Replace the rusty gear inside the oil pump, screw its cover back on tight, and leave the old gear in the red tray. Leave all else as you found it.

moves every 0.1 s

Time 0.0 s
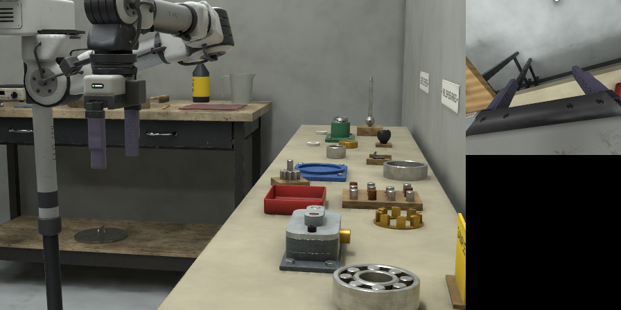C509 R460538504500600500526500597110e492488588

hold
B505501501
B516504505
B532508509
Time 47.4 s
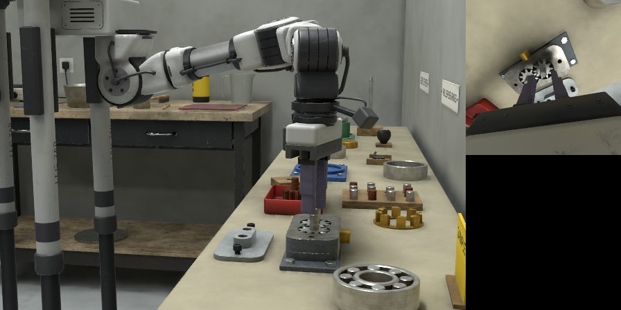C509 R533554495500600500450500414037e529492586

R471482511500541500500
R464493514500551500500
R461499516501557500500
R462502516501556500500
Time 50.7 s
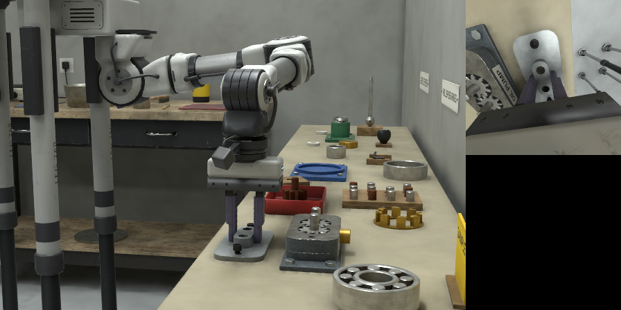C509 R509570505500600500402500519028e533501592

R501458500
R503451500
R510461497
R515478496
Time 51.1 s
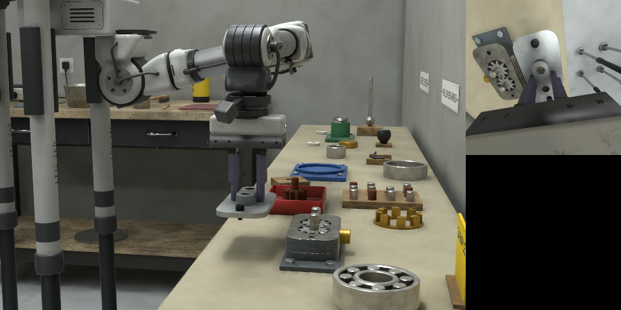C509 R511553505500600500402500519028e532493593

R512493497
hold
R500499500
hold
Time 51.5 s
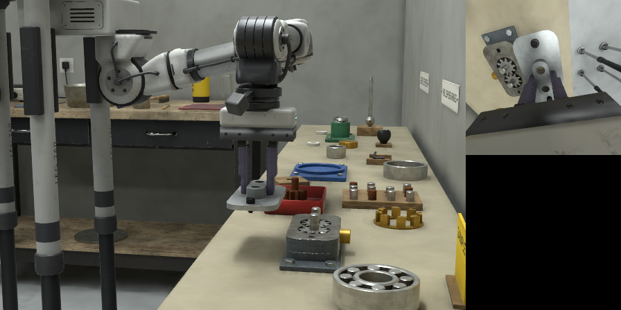C509 R514551504500600500402500519028e531493593

hold
R512499497
R524499495
R536499493
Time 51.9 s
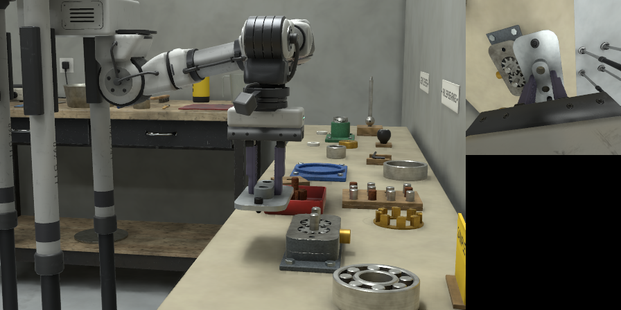C509 R518551503500600500402500519028e531493593

R540500492
R539500492
R533502493
R520507496
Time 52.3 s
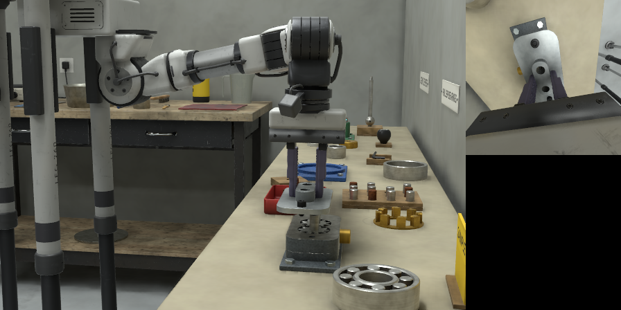C509 R533552500500600500402500519028e531495591

R508512498
R501515500
R500513500
R500509500
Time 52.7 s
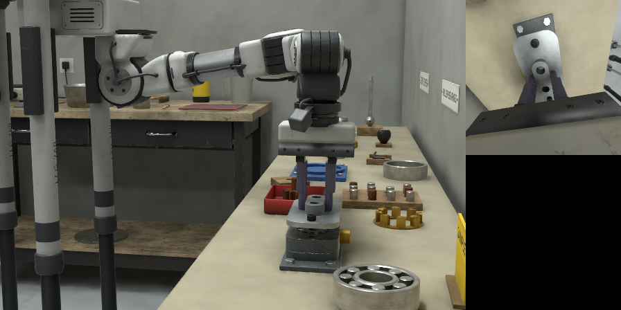C509 R536557500500600500402500519028e532498590

hold
hold
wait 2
R500501500
R500503500
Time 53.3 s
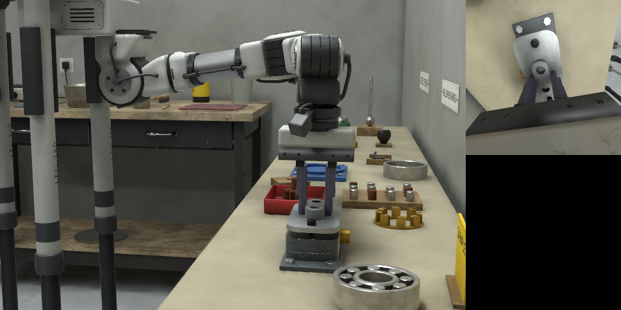C509 R536558500500600500402500519028e532499590

R500504500
R500503500
R500503500
R500503500
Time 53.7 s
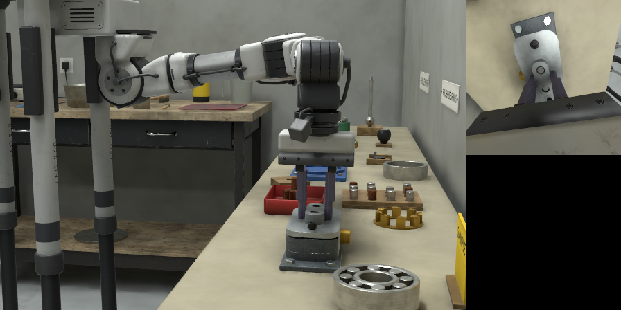C509 R536560500500600500402500519028e532500590

R500502500
hold
hold
R500501500501500500516
hold
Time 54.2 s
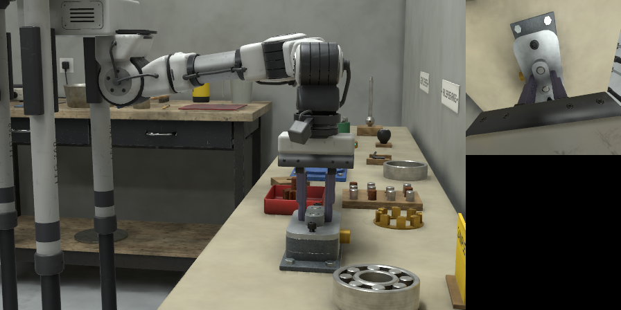C509 R536561500500600500402500519028e532500591

hold
hold
hold
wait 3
R500487500
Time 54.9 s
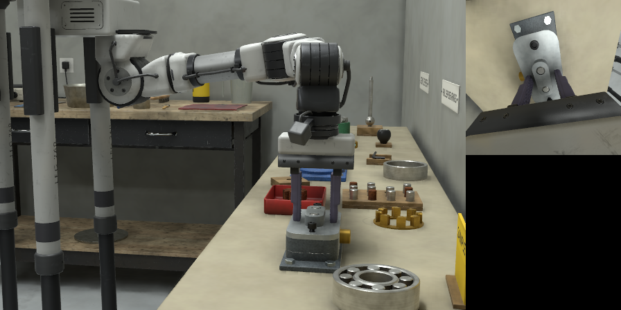C509 R536561500500600501402500519044e532500590

R500476499500496500478
R499476494499481500500
R497487488500464500500
R497496484500452500500
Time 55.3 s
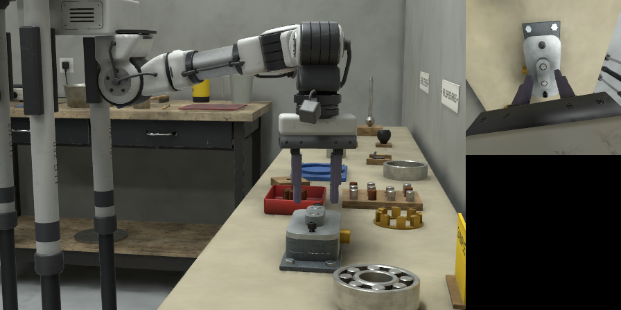C509 R535553498500600500400500494039e530496588

R496499482500447500500
R497500482500445500500
R497500481500445500500
R497500482500448500500
